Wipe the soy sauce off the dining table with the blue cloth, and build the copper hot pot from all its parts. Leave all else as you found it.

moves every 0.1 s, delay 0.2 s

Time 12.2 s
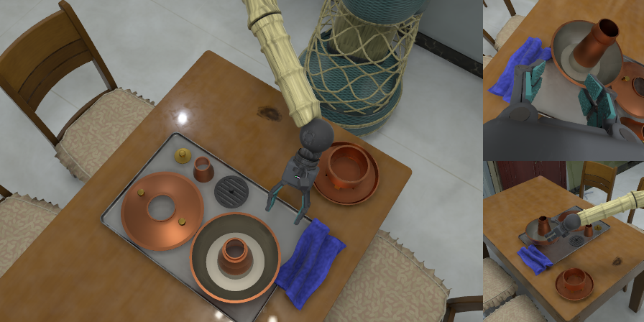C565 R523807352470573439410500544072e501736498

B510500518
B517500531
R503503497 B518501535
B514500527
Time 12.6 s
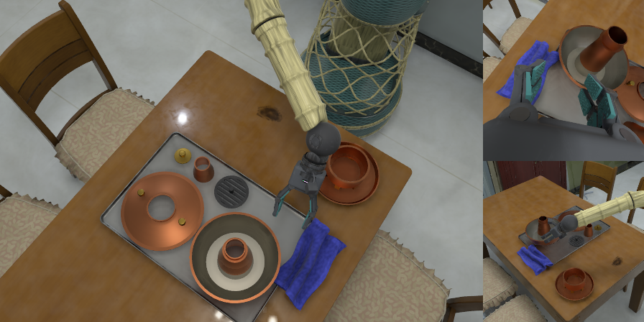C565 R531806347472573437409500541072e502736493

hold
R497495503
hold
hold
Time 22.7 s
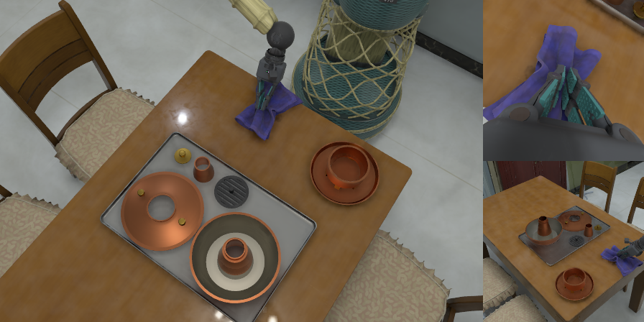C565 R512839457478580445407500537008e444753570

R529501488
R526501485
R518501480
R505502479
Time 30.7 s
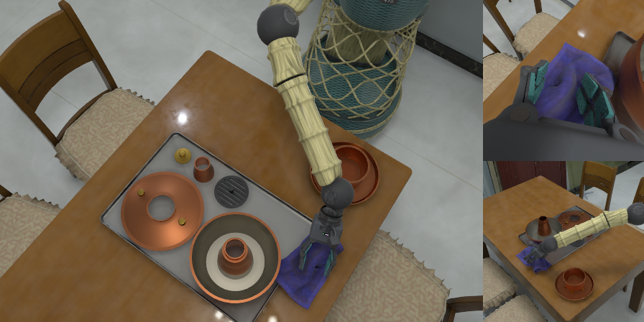C565 R547836323481573434404500527062e518755468

R509478545503495499490
R510479549504494499487
R511480550505494499500
R512482550506493499500
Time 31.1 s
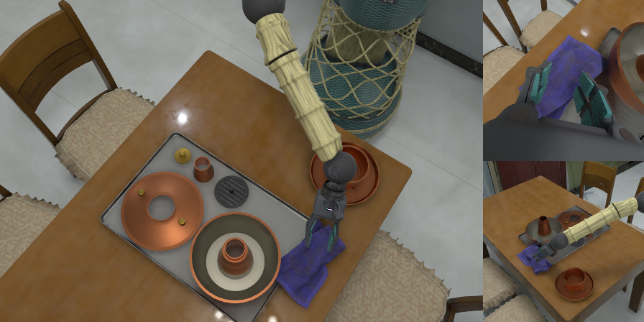C565 R550826340485575435403500522052e508743476

R512483551506492500500
R512484551506492499500
R512486552506493499500
R512489553506493499500
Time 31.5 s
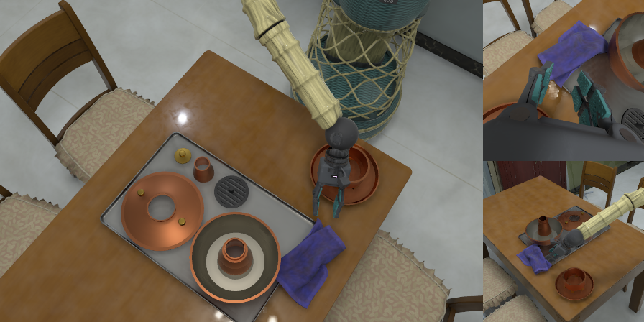C565 R555819362492579439401499512046e496732488

R511492553505493499500e477491527
R510494552504494499500e478493526
R508498548504495500500e482494523
R508500541504496500500
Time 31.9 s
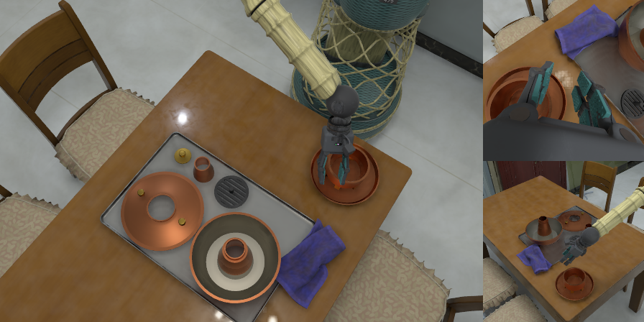C565 R559814385499583444400500502046e486726501

R506504529
R504506517
hold
R501501501
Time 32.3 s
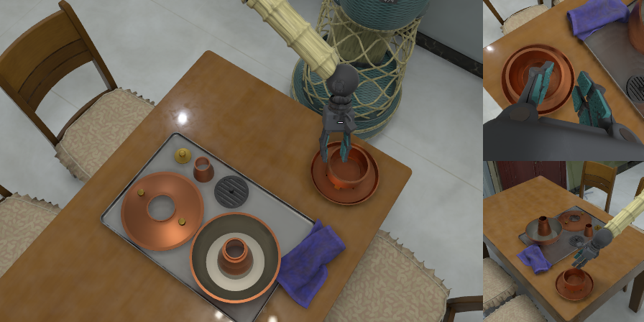C565 R562815400501585447400500498046e480723509

hold
hold
R500508497
R499518494
R499526491
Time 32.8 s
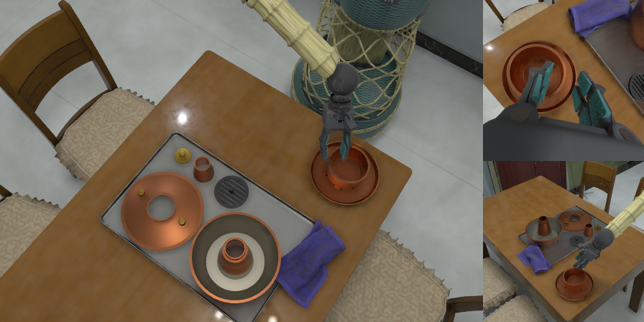C565 R562815401501585447400500498046e480724509

R500528490
R500524492
R500517494
R501509497
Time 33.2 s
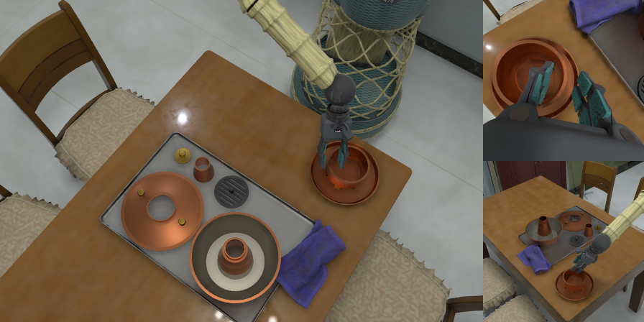C565 R562825397501585447400500498046e481728505

R501505499500499500460
R501502500500498500460
R500500499500498500460
R500500500500499500470
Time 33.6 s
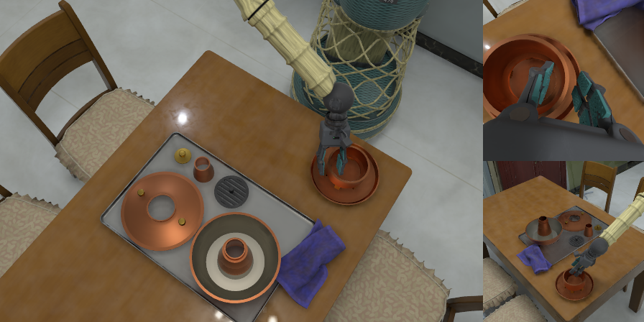C565 R562831396502585447400500497046e482731502

R499500499
hold
hold
hold
hold
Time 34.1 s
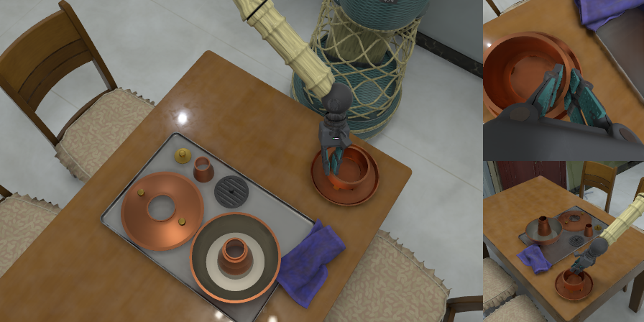C565 R562831396503585448400501495015e482731502

R498493500
R495487502
R489483508
R482483514498502500500
R473486521498503500500
R467485527499504498500
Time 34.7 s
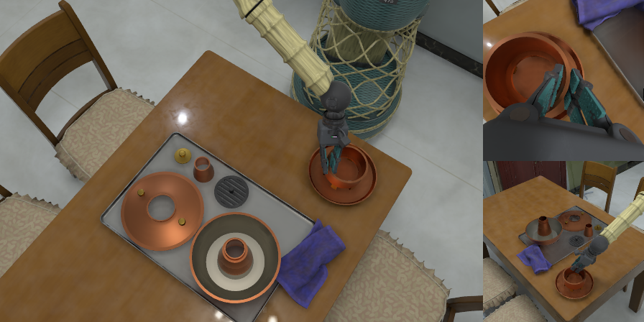C565 R560829397502586448400500496015e480730505

R461488531500506497500
R459491533500507498500e468510544
R459494533499508498500e468514546
R458496533499508497500e470514548
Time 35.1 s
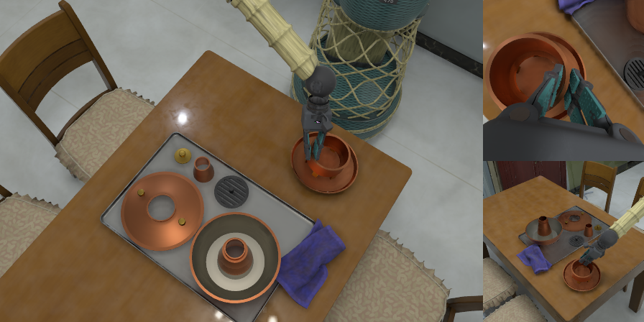C565 R545825408498585448400498502015e470728519

R458496533499507497500
R460496532499506498500
R465496527499504498500
R471497523499503498500
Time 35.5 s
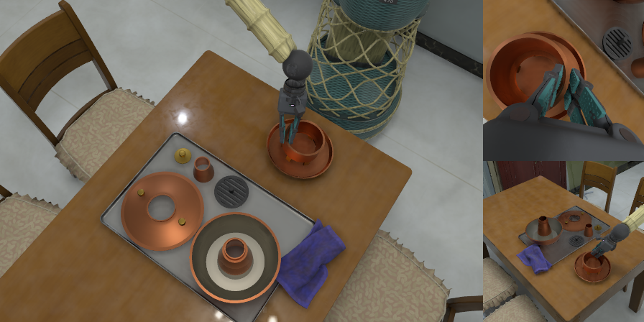C565 R526825422492585448401499513015e458734538

R479497517
R487497512
R494496506
hold
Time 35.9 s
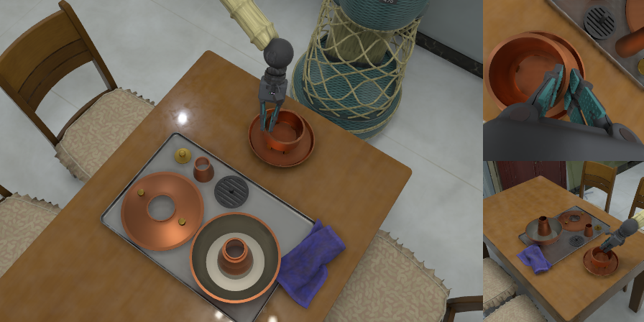C565 R513826432490585449402499517014e451740554

hold
R502495501498500498500
hold
hold
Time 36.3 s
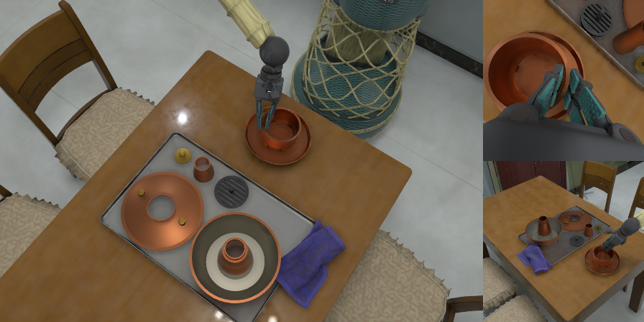C565 R511827433490585449401499517014e450741556

hold
hold
R503495502
R503495502498501497500
hold
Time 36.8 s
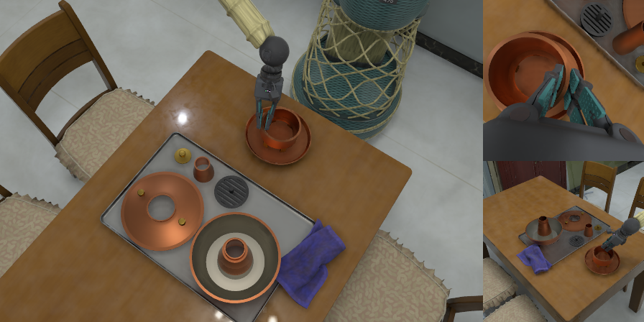C565 R511826433490585448401499517014e450741556

hold
hold
R501497501499499497500
R501499501
R500500502500500497500
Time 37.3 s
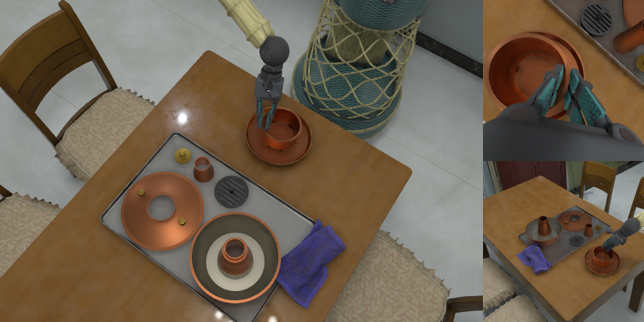C565 R512827433490585448402500518014e450741556

R500500502500501497500
R500500501
R500501501499500498500
R500502501499500498500
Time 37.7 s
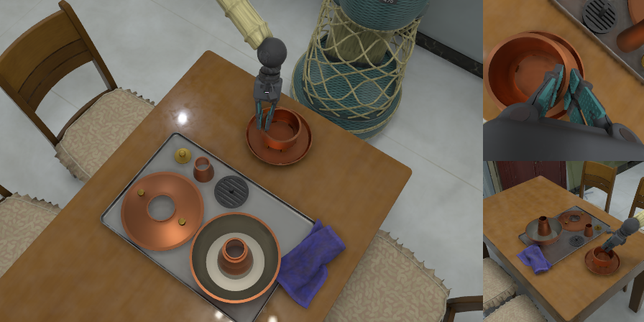C565 R511828433493586450402503518014e449742557

R500502501
R500501501
R501502501497499500500
R501503502
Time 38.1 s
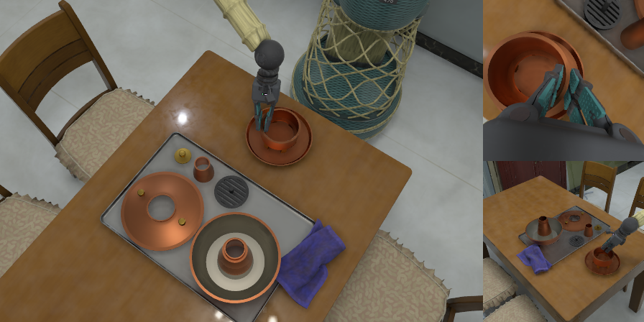C565 R511830433495587452402505518014e449743556

R501495501499500498500
R501495502498500499500
hold
hold
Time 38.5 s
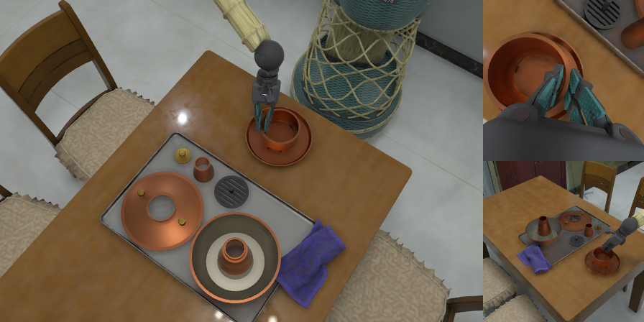C565 R511830433496587452402505518014e449743556

hold
R501496501
R501495502499500498500
hold
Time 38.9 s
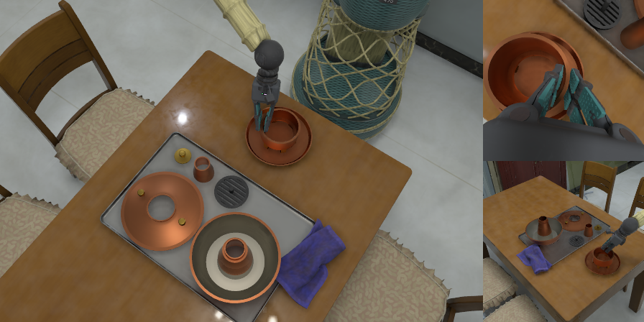C565 R511830433495587451402505518014e449743557

hold
hold
R501495501499500498532
R501499500500500500500
hold
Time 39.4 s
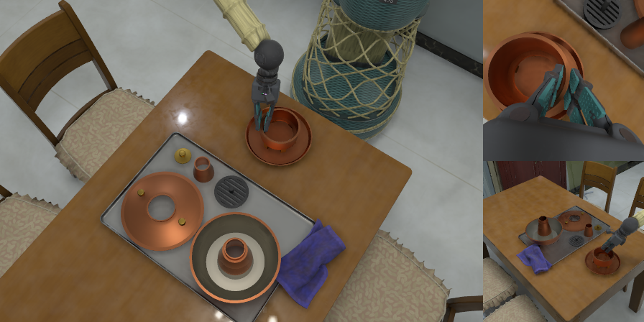C565 R510830433496587451402505519014e449743557

R501503500500500500500
hold
hold
hold
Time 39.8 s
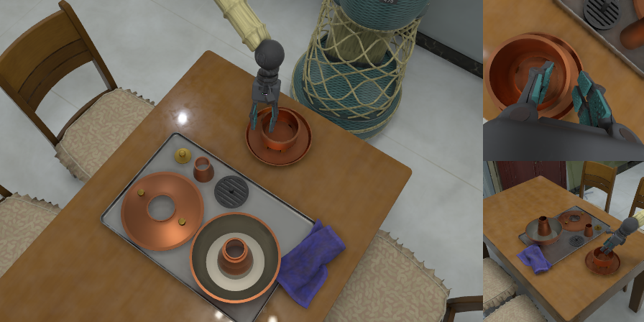C565 R511830433495587451402505519046e449743556

hold
hold
R500500501499499501500
R500500500499499502500
hold
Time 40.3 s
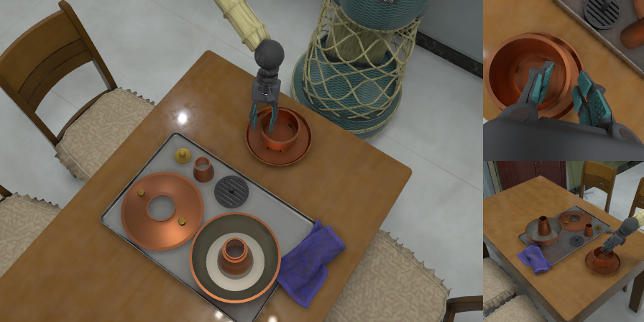C565 R511830433495587451402505519046e449743556

R500500500
hold
hold
R500494499
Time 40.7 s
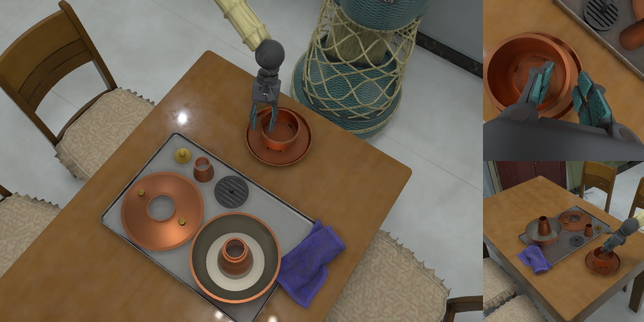C565 R511830433494587450402504518046e449743556

R499485498
R496475492499501500500
R491469482498502501500
R485469470497504502500
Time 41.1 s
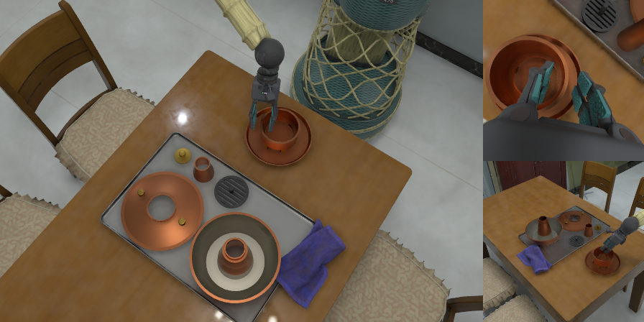C565 R510827433494587450402504518046e449742557

R481474461496506503500
R480485455496507503500
R479496452495507503500
R479506451494507503500
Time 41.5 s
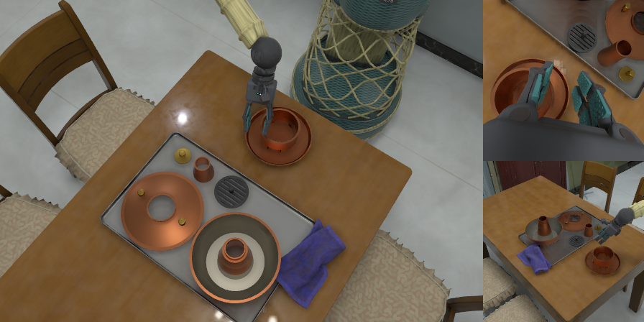C565 R504815421490584447403502523046e452736553

R479514453494508503500e512504464
R480518456495507503500
R481521459495505503500
R485520468496503502500
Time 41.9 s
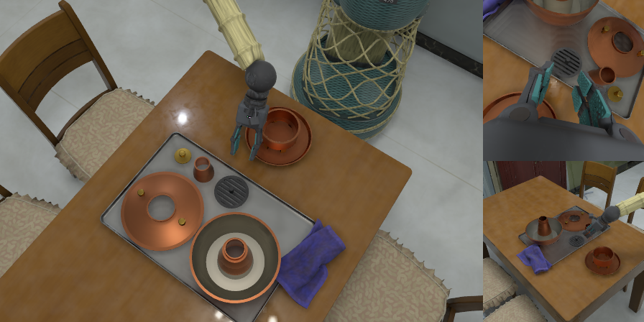C565 R495816400480580443406501534046e458734538

R490518479498502501500
R495511489
R498505497
hold
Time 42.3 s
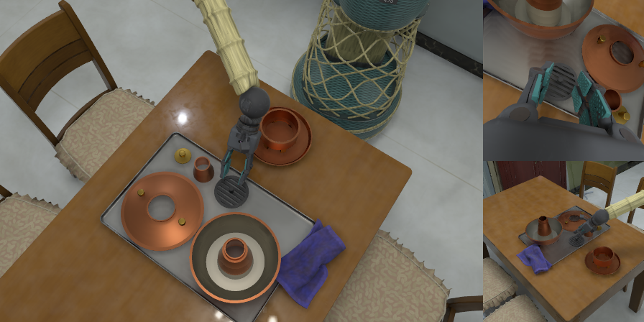C565 R488824386475577441408500539046e462737526

hold
R501501499
R500506497
R499512494
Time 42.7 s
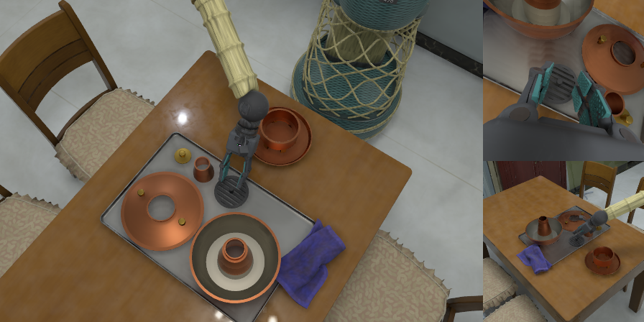C565 R487826385475577441408500539046e463738525

R497519491
R496521489
R497518491
R498512494
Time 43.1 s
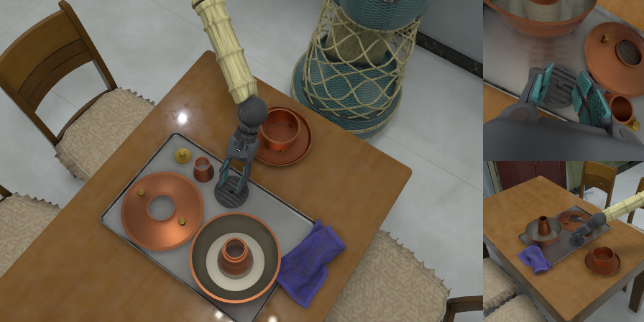C565 R487831382475577441408500539046e464740521

R500507498
R500504500500500500460
R501501500500499500460
R501499500500497500460
